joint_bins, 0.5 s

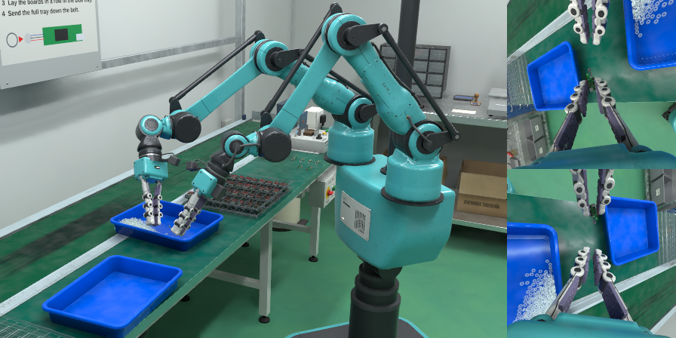R joints -4 59 124 35 82 61, 730 19 112, 9 57 -82, 84 39 37, 8. L joints -9 39 147 -6 56 -37, 675 97 112, 57 0 -82, -61 -67 -42, 14. Torso joints 129. Camera 986 1463 726, -33 -89 -31, -94 34 2

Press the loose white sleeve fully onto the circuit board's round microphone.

125 136 113 128 149 81 14 128 128 128 128 128 128 17 128
